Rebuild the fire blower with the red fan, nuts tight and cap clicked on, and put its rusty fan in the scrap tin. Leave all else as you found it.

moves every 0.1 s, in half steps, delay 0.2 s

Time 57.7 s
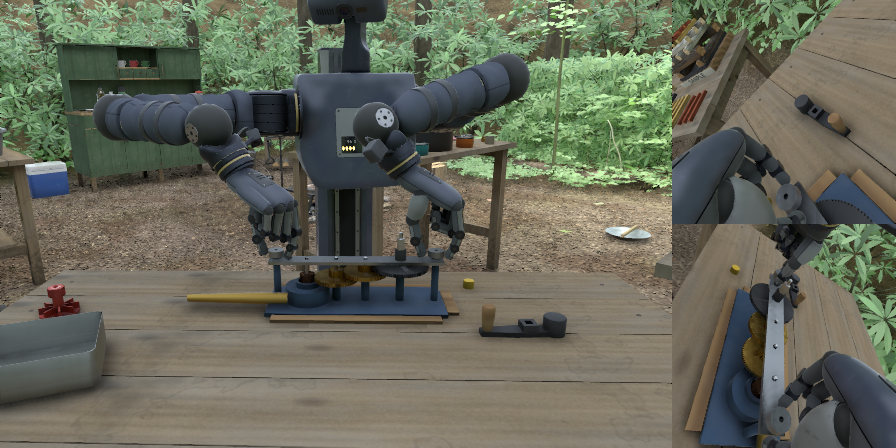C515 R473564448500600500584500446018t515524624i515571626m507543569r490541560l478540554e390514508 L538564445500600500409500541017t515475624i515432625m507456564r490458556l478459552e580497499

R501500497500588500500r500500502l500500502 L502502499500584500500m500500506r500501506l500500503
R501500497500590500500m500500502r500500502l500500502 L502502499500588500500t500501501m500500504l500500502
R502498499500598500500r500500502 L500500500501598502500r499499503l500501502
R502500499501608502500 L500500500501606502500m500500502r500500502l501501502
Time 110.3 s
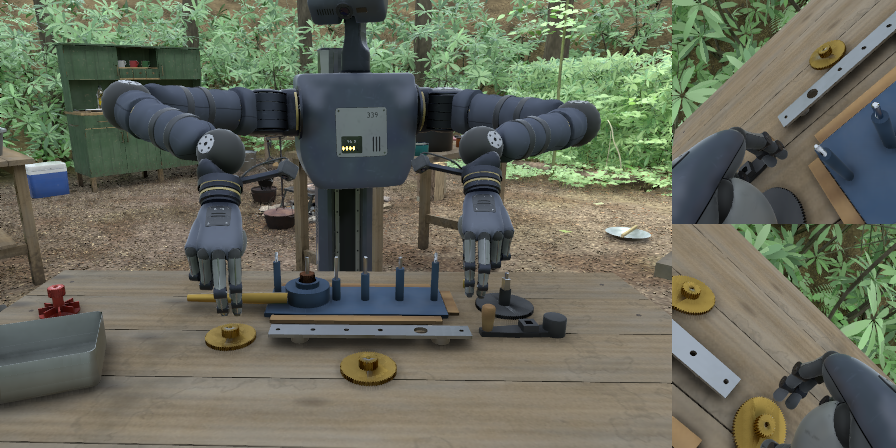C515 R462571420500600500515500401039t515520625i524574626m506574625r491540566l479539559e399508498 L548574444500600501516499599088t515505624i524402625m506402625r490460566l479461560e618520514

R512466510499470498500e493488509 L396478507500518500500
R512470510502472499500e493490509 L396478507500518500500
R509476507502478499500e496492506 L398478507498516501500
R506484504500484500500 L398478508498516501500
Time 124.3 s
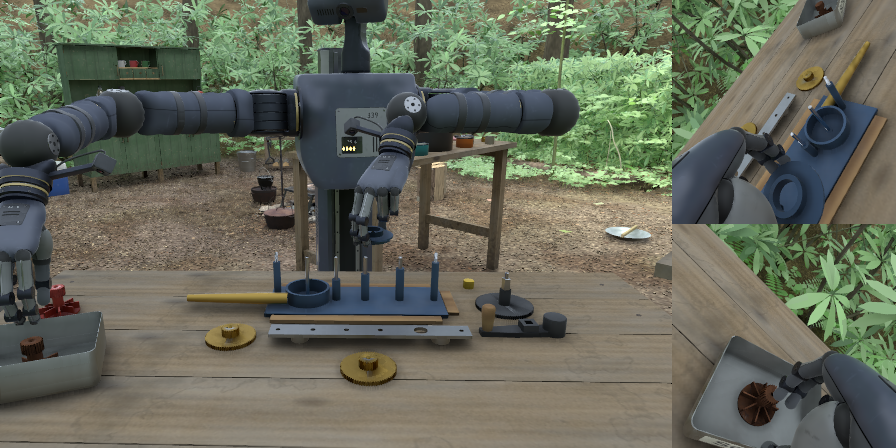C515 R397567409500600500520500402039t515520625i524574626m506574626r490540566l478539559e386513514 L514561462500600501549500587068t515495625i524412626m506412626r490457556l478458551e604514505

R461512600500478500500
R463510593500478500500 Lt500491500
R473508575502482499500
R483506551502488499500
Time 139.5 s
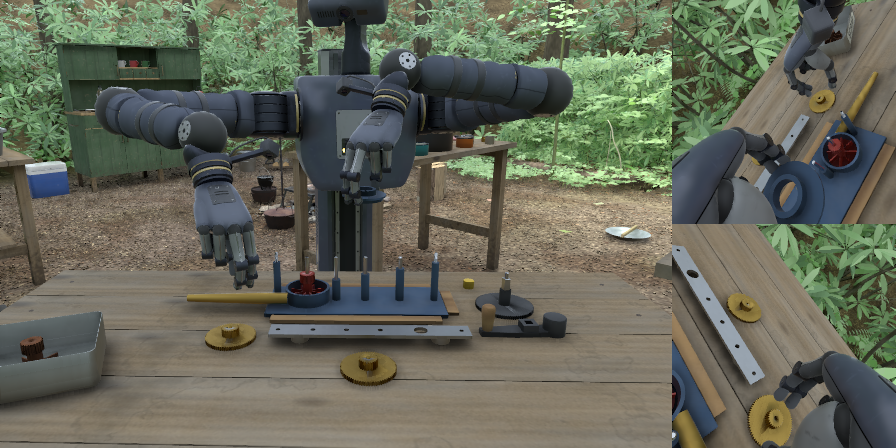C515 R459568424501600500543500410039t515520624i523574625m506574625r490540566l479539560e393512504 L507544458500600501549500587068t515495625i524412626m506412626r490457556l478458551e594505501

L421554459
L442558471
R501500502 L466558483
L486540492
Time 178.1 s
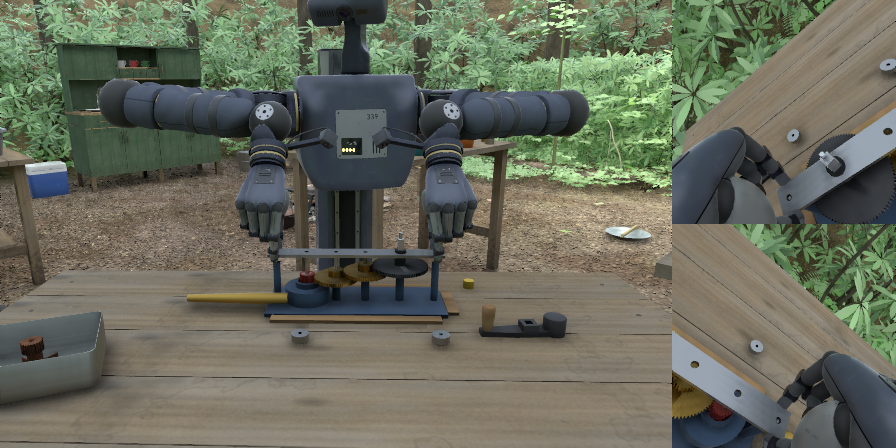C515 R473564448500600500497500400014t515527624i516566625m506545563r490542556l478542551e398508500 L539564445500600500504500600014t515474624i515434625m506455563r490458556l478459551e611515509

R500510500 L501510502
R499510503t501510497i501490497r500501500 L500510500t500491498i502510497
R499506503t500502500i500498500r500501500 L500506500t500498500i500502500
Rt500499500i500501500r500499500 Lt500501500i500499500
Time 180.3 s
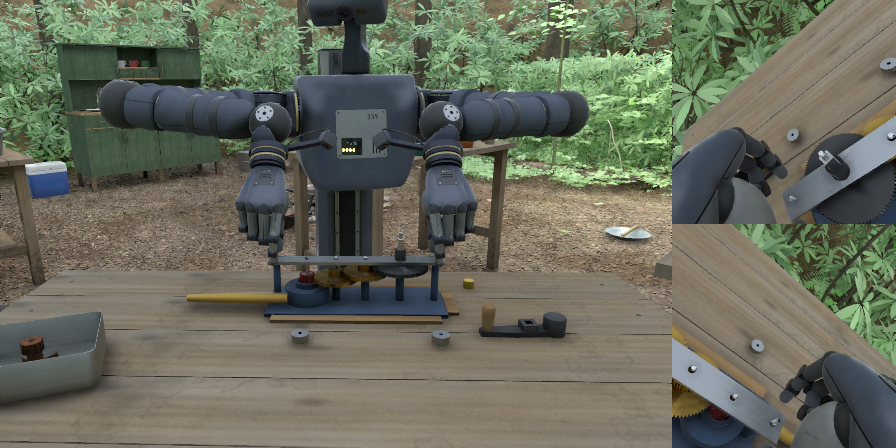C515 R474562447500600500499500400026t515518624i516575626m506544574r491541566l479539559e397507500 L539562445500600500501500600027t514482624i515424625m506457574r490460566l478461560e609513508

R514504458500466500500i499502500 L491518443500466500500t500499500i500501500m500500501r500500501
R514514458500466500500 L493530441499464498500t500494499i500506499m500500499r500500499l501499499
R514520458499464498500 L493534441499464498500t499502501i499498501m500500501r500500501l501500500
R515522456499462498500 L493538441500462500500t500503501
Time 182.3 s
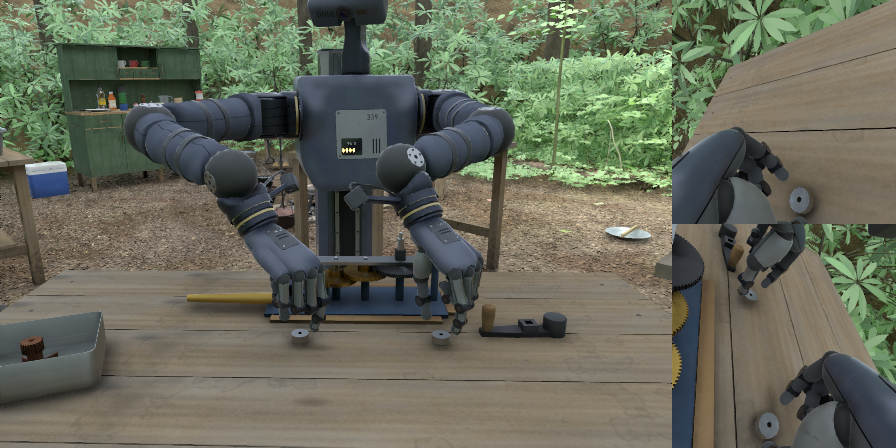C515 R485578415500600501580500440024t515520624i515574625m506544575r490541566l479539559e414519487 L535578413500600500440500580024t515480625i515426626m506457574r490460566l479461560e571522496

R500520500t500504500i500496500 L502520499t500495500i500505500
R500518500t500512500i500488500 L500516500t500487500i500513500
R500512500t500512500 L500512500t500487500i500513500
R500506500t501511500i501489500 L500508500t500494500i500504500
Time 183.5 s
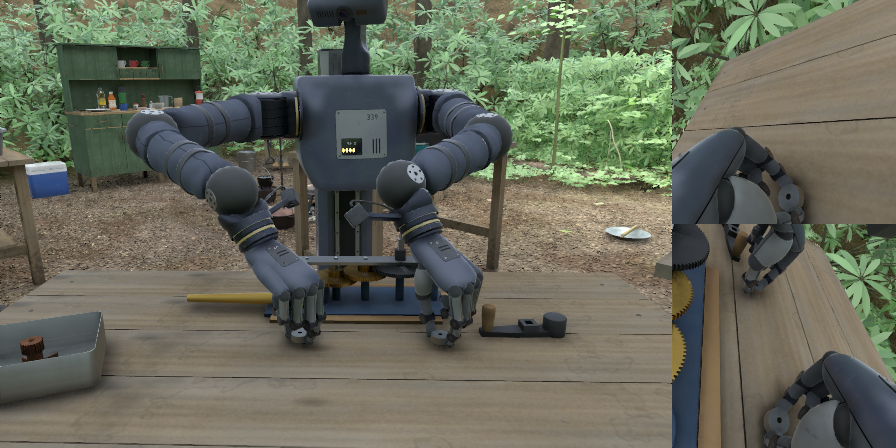C515 R485584415500600501580500440009t515530624i516563625m506544570r490541562l479540556e414521487 L535584413500600500440500580009t515470624i516437625m506456570r490460562l479460555e570525496

R499466509498490501500m500500497r500501497l500500498 L500470506500490500500
R494458517498482501500 L501462515500480500500i502516495m500500497r500499498l500499498
R490458525500476500500m500500497r500501497l500501498 L501462521500474500500
R490464530502470499500 L502470523500470500500
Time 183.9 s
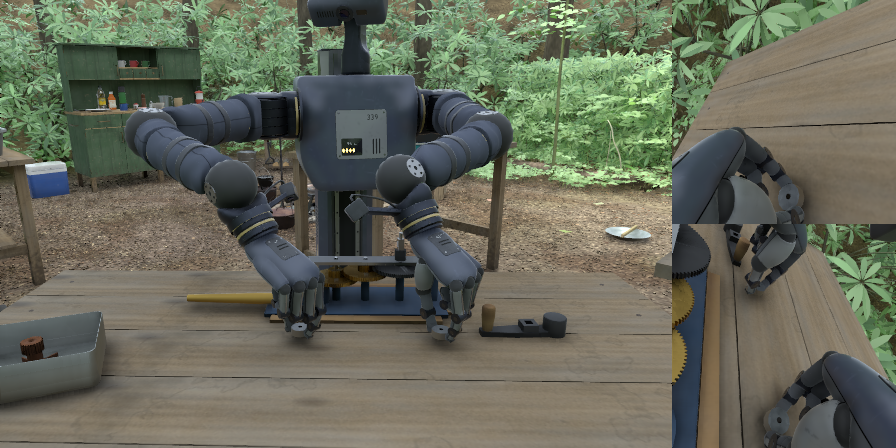C515 R485579416500600500583500444009t515530624i516563625m506544567r490541559l479540553e412520488 L535580414500600501436500577009t515470624i516437625m506456566r490460559l479460553e570522496

R490470531500468500500m500501498r500501498e488492507 L502476523500468500500m500499498r499499499l500499499
R490474531500466500500e489492506 L502478523500466500500
R489476534500466500500e488498509 L503480525499466498500
R487476535502466499500e488498509 L503482525501466497500i503517494r500499499
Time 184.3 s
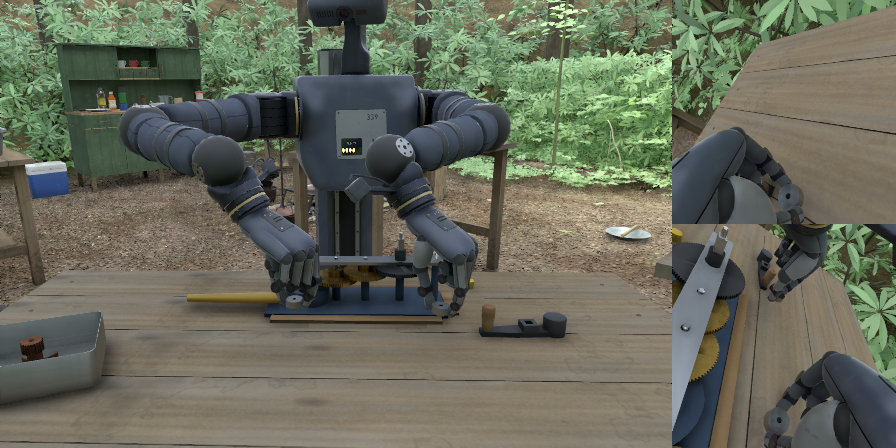C515 R483572422500600500593500464009t515530624i516563625m507545564r490542556l478541551e409518490 L536574418500600500420500560009t515470624i515437625m507456564r490459557l478459551e568519496

R487478535502466499500 L503482525502464499500
R489478534500464500500 L504482526500464500500
R490478536500464500500 L505482526500464500500
R490478536502464499500 L504482526500464500500
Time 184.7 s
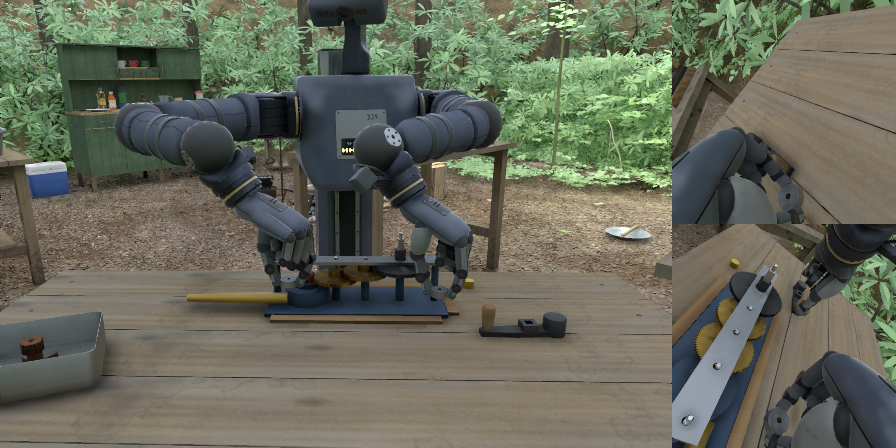C515 R480567429500600500599500488009t515530624i516563625m507545563r490542556l478541551e407518491 L536570424500600500407500538009t515470624i515437625m507455563r490458556l478458551e564518496

R487478535503464501500 L502484527502462499500
R487478535501464502500 L503484525502462499500
R487478535500464500500 L503484525500464500500
R488480537500466500500e497500499 L504484526500464500500e488480502
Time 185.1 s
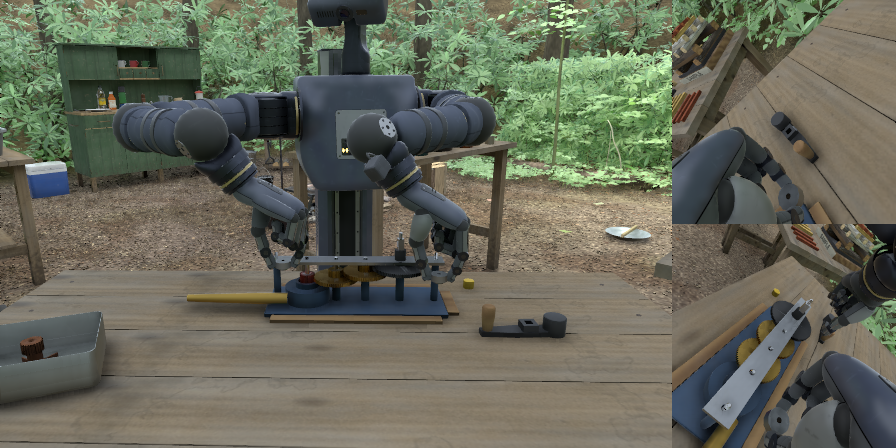C515 R477563437500600500599500515009t515530624i516563625m507545563r490542556l478541551e406518492 L537566429500600500401500511009t515470624i515437625m507455563r490458556l478458551e560517496

R489480534500466500500e498488501 L504484528500464500500e488460502
R490484531502468499500 L504482526500462500500e482458503
R491492527502474499500 L504482526502462499500e479460508
R495504521501480502500 L504482526502464499500e481462507
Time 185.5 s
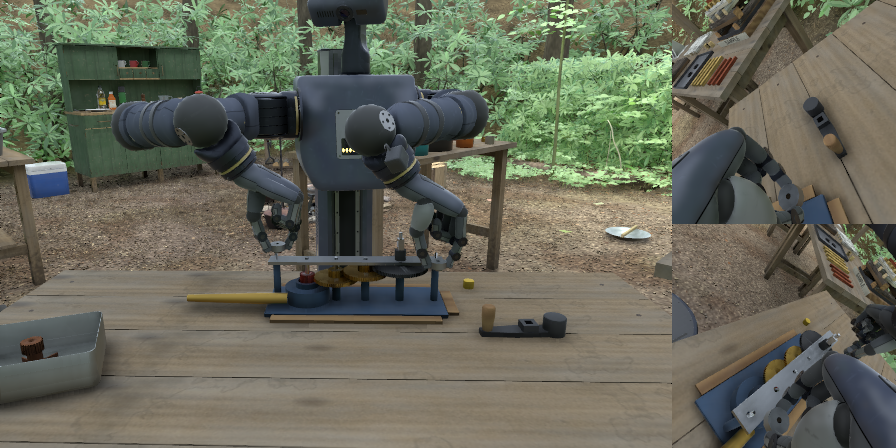C515 R474558444500600500592500540009t515530624i516563625m507545563r490542556l478541551e406516492 L537563435500600500401500484009t515470624i515437625m507455563r490458556l478458551e557510496

R496510512 L504482526500464500500e488462507
R499508503 L504484526500464500500e488468507
R500504500502500499500 L505486524501466502500e489472504
L502488523501468502500e493478505
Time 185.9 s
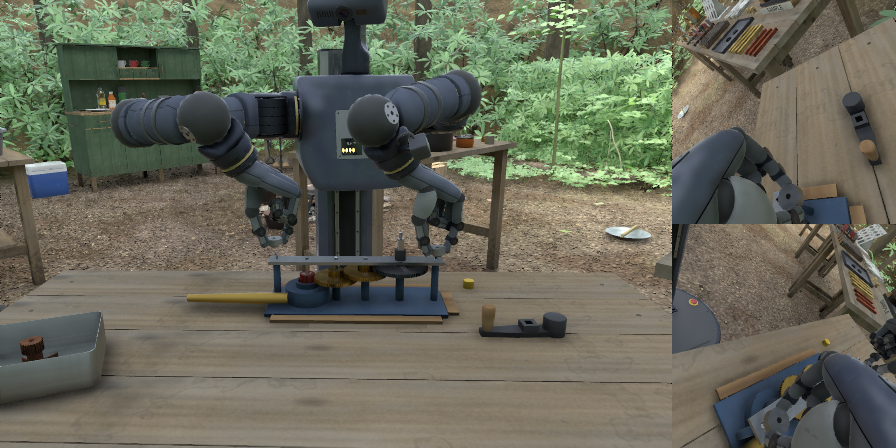C515 R473559448500600500586500551009t515530624i516563625m507545563r490542556l478541551e405516492 L538559440501600500409500458009t515470624i515437625m507455563r490458556l478458551e554503498

R500500500500500500500 L501498521503472501500e497490503
R500500500 L502506516502480499500e501498502
L501510508500488500500e504504499
L501510504e507506497
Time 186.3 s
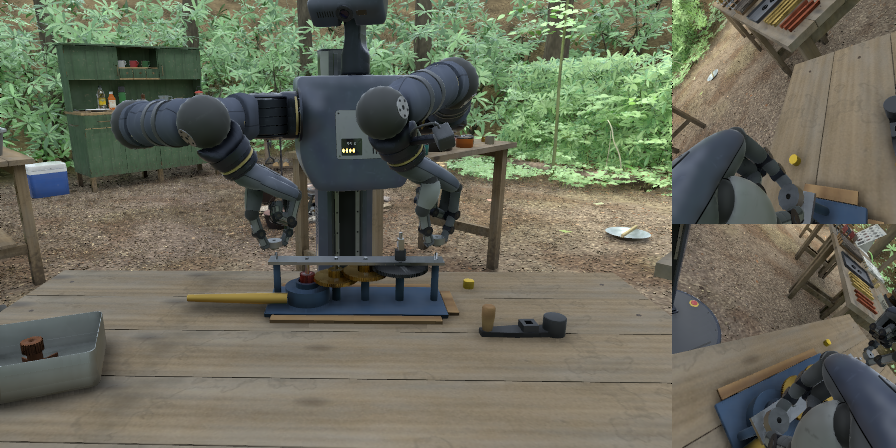C515 R473560447500600501586500551009t515530624i516563625m507545563r490542556l478541551e406517492 L538558445500600500421500439009t515470624i515437625m507455563r490458556l478458551e553500499

hold
hold
hold
hold
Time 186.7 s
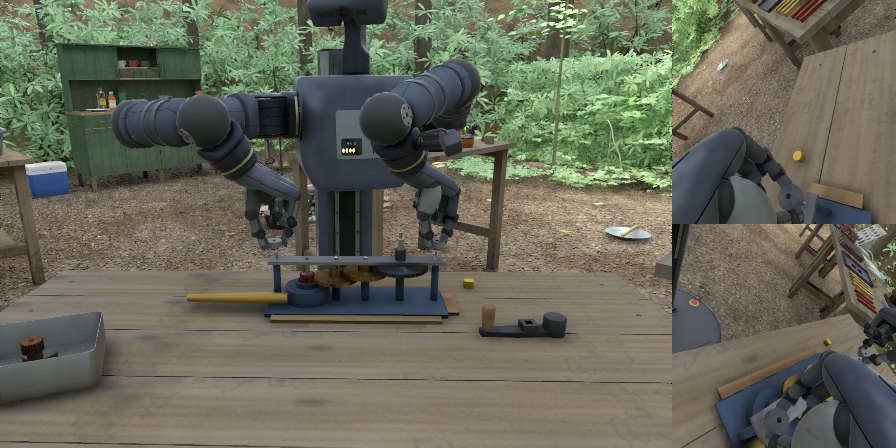C515 R473560447500600501586500551009t515530624i516563625m507545563r490542556l478541551e406517492 L539559445500600500423500436009t515470624i515437625m507455563r490458556l478458551e554500498

hold
R503504501 L498504501
R504508500 L498508501
R504510499 L499510503
R502512499 L501510502e507510495
R502512499 L500512500e505514496
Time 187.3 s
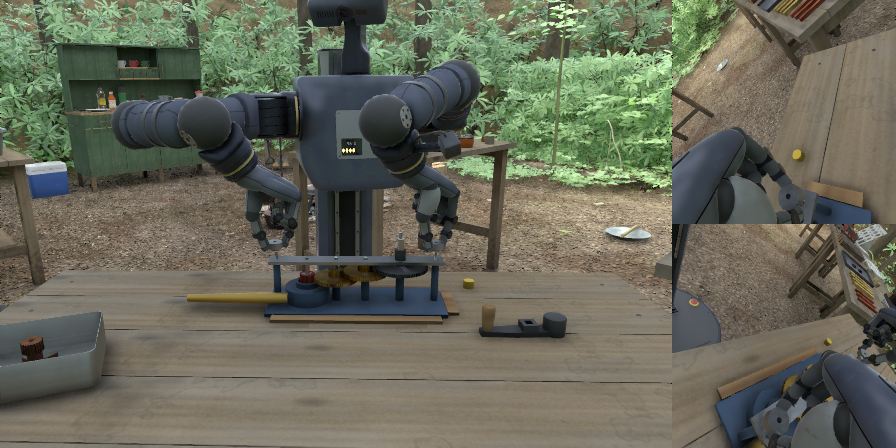C515 R474561447500600501586500551009t515530624i516563625m507545563r490542556l478541551e406517492 L538561445500600500423500436009t515470624i515437625m507455563r490458556l478458551e554501498

R500510500 L500512500e503512497
R500508500 L500510500e504508499
hold
hold
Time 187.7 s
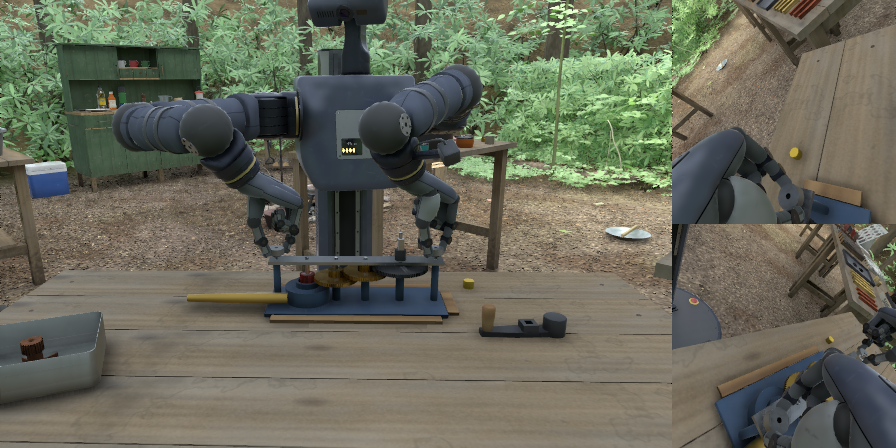C515 R474563447500600501586500551009t515530624i516563625m507545563r490542556l478541551e406518492 L538563446500600500423500436009t516470624i515437625m507455563r490458556l478458551e555503498

R500502500
hold
R500502500500512500500 L500502500500512500500
R500502500500540500500 L500502500502542499500e534494500
R500502500498570501500 L500502500503570501500e561498496
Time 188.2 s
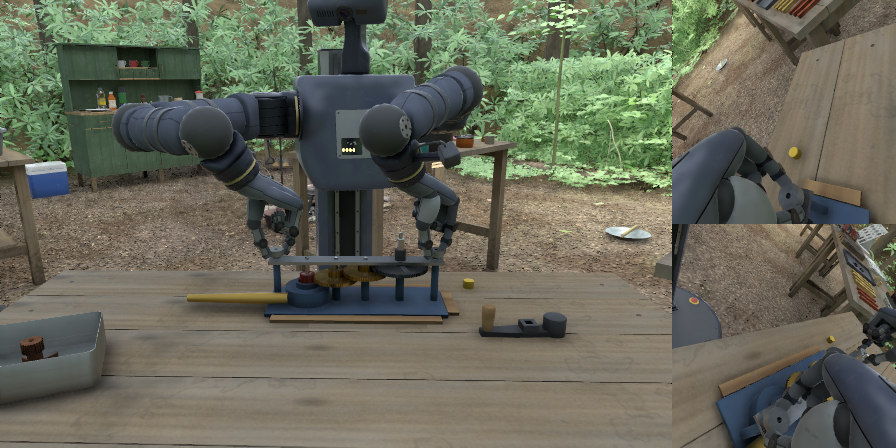C515 R474564447500600501588500548009t515530624i516563625m507545563r490542556l478541551e405518492 L538563446500600500421500439009t516470624i515437625m507455563r490458556l478458551e556503498

R500502500498592501500 L500502500501592502500e580500496
R500502500500602500500 L500500500499602503500e587504497
R500502500499598498500 L497500499498598501500t499484495r500499499e576480508
R500500500499590498500 L499500498498592501500
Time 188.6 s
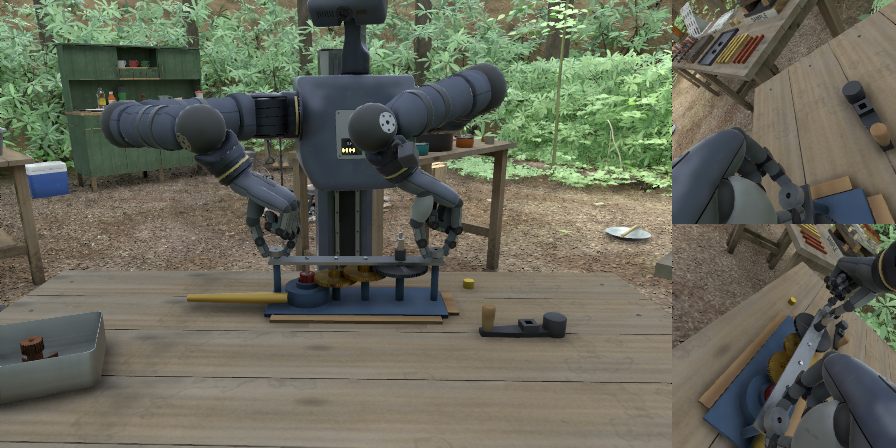C515 R474564447499600500599501489009t515530624i516563625m507545563r490542556l478541551e394516502 L539563446500600501400500495009t517470624i515437625m507455563r490458556l478458551e571503497

R501500502499586498500 L497500499500588500500
R503502501500586500500t504517495m500500499r500501500l500501499 L498502501501584502500
R503502501500586500500 L500502500501584502500
R502502499500590500500 L500500500501588502500
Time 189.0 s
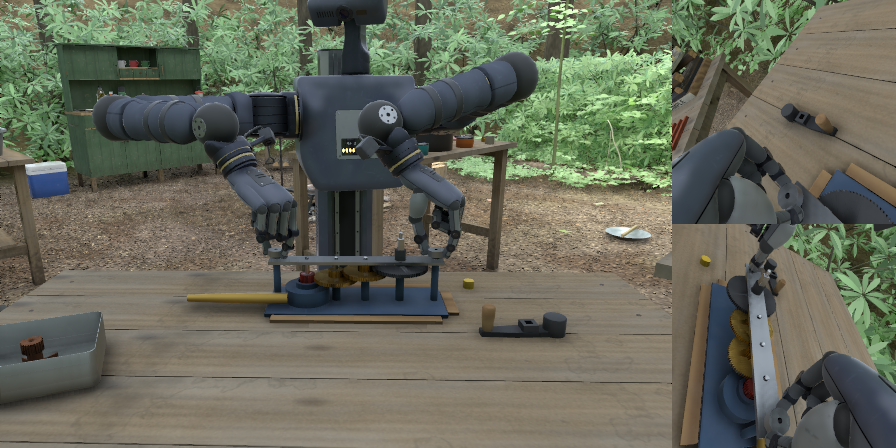C515 R474564447500600501573501431009t514530624i516563625m507545563r490542556l478541551e390514508 L538563446500600500418500557009t515469624i515436625m507455563r490457556l478458551e585497500

R502502499500594500500 L500500500501592502500
R503502501500600500500 L500502500501600502500
R504502500501606502500 L498502501501604502500
R504502499501602502500e572490430 L498502501499602503500
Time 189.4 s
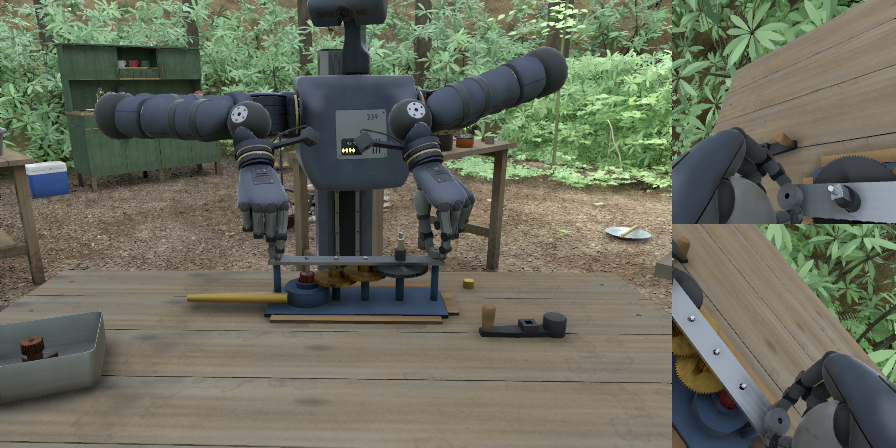C515 R473564447501600500513500401009t514530624i516563625m507545563r490543556l478542551e394513502 L538563446500600501473499596009t514469624i515436625m507455563r490457556l478458551e601496507

R504502499501596502500 L500502500499596503500
R502500499501590502500t507517495i502486496 L500500500501588502500t503485495
R502502499501584502500e571480452 L498502501501582502500
R504502499501546502500t503509498i501493498e548448475 L498502501501544502500t501492498i501509498
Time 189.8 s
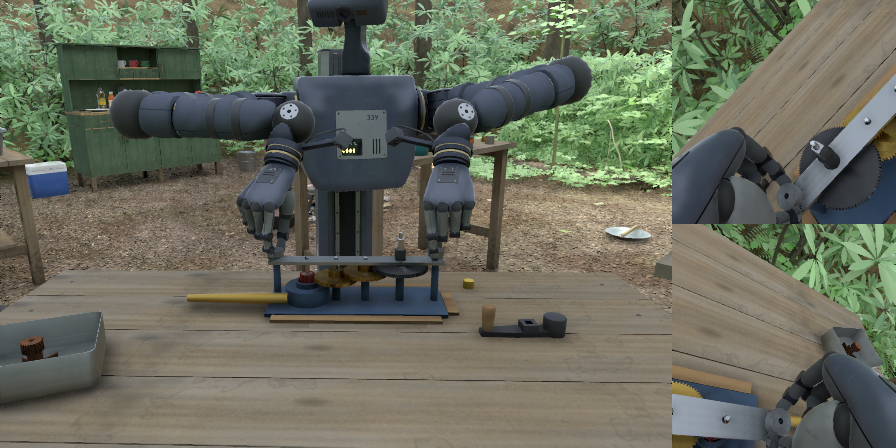C515 R474564447501600500445501416009t513530624i516563625m507545563r490543556l478542551e409512490 L538563446500600501542499591009t514469624i515436625m507455563r490457556l478458551e614500513

R504500499501484502500t499500500i500499500e497452508 L500500500500484500500t500499500i500499500
R500500500501436502500t499498500i500501500 L498500501501436497500t500501500i500498500e479478491
R498500501502412499500t500497500i501501500 L498502501501412497500t500503500i500498500
R498502501502404499500t500496500i501503500 L499502498499402498500t500504500i500497500
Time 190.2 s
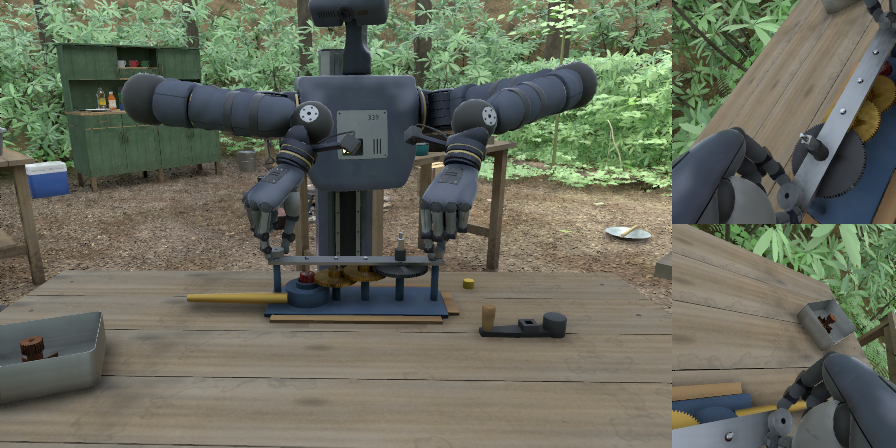C515 R474564447500600500446500416012t513528624i515565626m507545563r490543556l478542551e410505490 L538563446500600501540499591011t513470624i515434626m507455563r490457556l478458551e614500513

R500500500500398500500t500497500 L501498497497396499500t501505500i500496500m500501503r500501502l500501501
R500498500500394500500t500498500 L499498498499394498500m500500506r500504503l501503503
R498498501499400498500i499502500m500499505r500500503l500499501 L499498498499400498500i500499500m500500506r500501505l501502505
R498500501499410498500t501499500m500498507r500499504l501498505e466508541 L500500500499410498500t501501500m500500506r500501504l500501503
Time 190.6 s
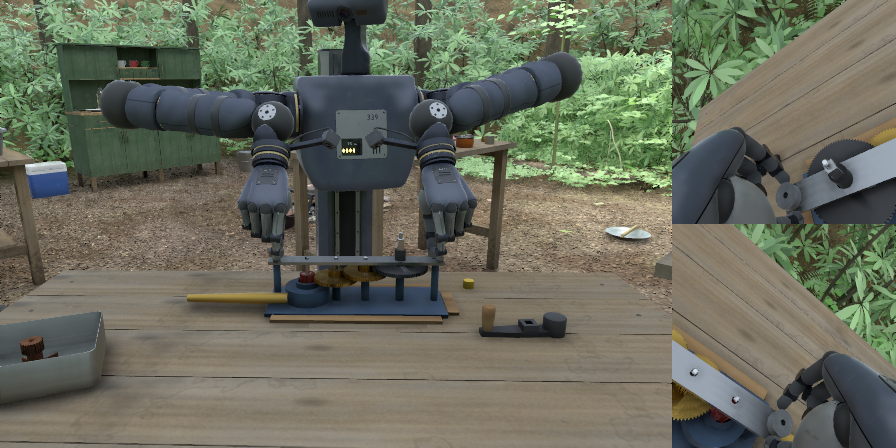C515 R474564447499600501517501401017t513525624i516568626m507545563r490543556l478542551e395509502 L538564446499600501468499595018t514476624i515430626m507456566r490459558l478460552e601497506

R500500500499416498500m500498507r500498507l501499504 L502500499501416497500m500500502l500500502
R501498497499418498500i500501500m500500506r500499504l501499505 L502500499501418497500m500500502r500499504l500499503
R499498498499418498500t501499500m500501504r500500503l500499504 L500500500501418497500m500500503r500499504
R497498499499416498500m500500502r500500502l500499504 L498500501499418498500r500500502l501500502
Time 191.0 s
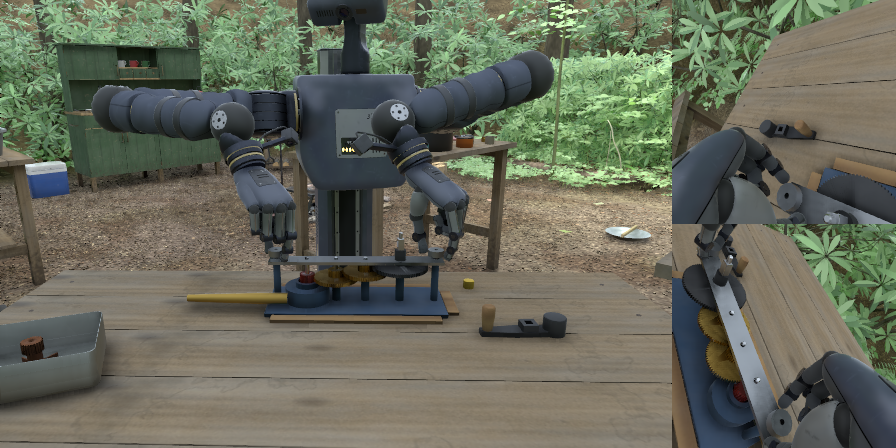C515 R474564447499600500572501431017t514524624i515570626m507543571r490541562l479540555e390511508 L539564445500600500418500557019t515476624i515429626m507456571r490459562l478461556e585498500

R500500500500414500500m500500502l500500502e518528474 L498500501500416500500r500501501l500500501
R503500501500412500500r500500502 L500500500500412500500r500501501l500500501e441538490
R503500501500402500500r500499501 L502500499502404499500l500500501e429530493
R500500500500394500500t500503500i499496500r500499501l501500501 L503504501502398499500t500498501i500504500r500500501e415500500
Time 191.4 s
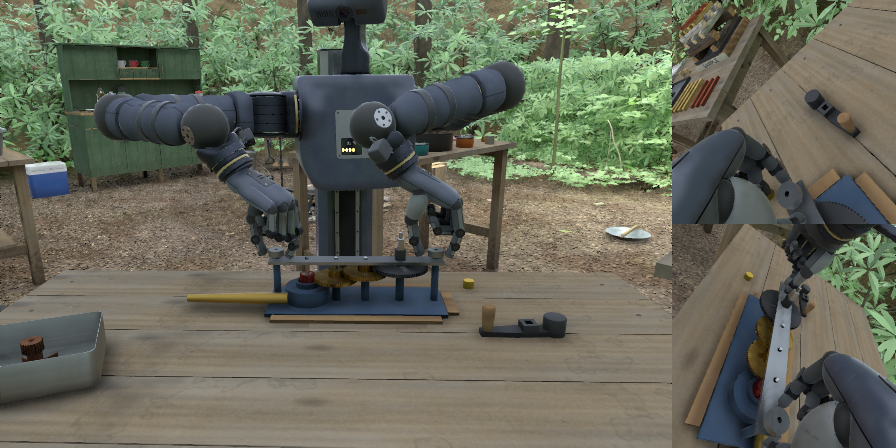C515 R474564447500600500599500486018t515523624i515570626m507543574r490541565l478539559e394515503 L538563446500600500400500498019t515476624i515430626m507456574r490460565l478460559e572504497

R500500500500408500500t500511500i500488500 L503500501499410498500t500489500i501512500e421486506
R500500500500428500500t500511500 L502496499499430498500t500491500i500509500e433494508
R501498502500454500500t500504500i500495499 L500498500500454500500t501495498i501506498r500500499e448498509
R501500502500504500500t501503498i502492497l500500499 L500498500498504501500t502489497i501510496m500500497r500500497l501500498e491480504
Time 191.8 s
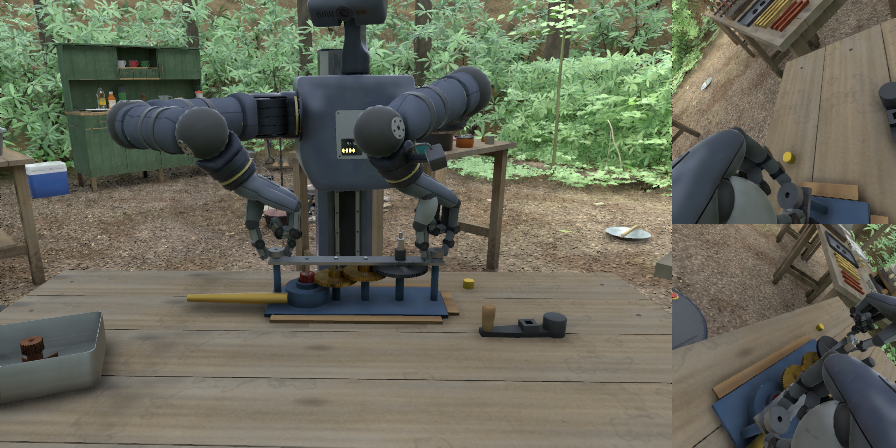C515 R474564447500600500587500550010t515529625i515565627m507543574r490540566l479539560e405517492 L538564446500600501422501438011t514472625i515436626m507456574r490460566l478460559e556504497

R501502502501556502500t501510496i502486495m500500497r500500498l500500498 L500498500501556502500t503483495i502516494e537468501
R499500503501592502500t502517495i503482494r500500497l500500497 L501498502501592502500t502485495i503517494m500500497r500500497l501500497e574472498
R499498503498606501500m500500497r500500497 L501498502500606500500t502486496i503515496m500500497r500500497e591486498
R499498503498604501500t505517495m500500497r500500497l501500497 L500496500498602501500t501488497i502513497m500500497r500500497l500500498e592498500
